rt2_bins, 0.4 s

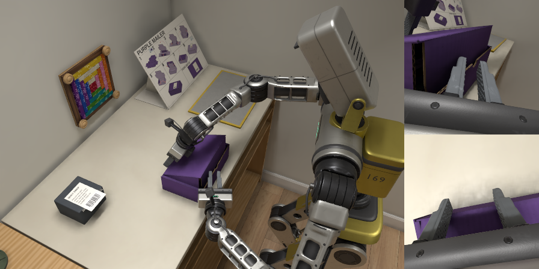R 580 62 81, 48 -3 -88, -8 -100 0, 60. L 402 93 88, 34 -94 1, -94 -34 -1, 18. Base. Camera 178 819 1010, 25 -68 -69, -94 -34 0

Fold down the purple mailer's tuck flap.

0 111 128 153 129 140 128 226 121 133 130 129 139 127 214 128 128 128
